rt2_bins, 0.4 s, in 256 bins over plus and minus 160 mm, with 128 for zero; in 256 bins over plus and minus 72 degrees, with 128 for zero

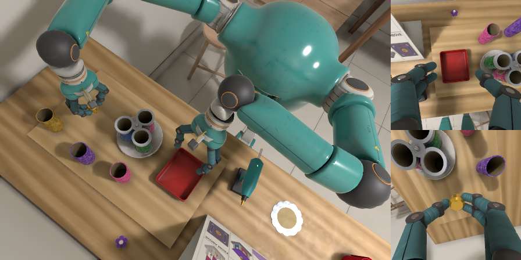R 548 -338 172, 0 1 -100, 97 -25 0, 21, tips 0 -19 145, 12 18 146, -12 19 146. L 499 -23 204, 41 -5 -91, -13 -99 0, 73, tips 0 46 145, 12 -44 147, -12 -44 147. Base. Camera 671 33 812, -36 -14 -92, -60 79 12

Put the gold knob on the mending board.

0 134 117 62 128 129 72 242 128 128 128 128 128 128 128 128 128 128 128 128 128 128 128 106 128 128 128 128 128 128 128 128 128 128 128 128
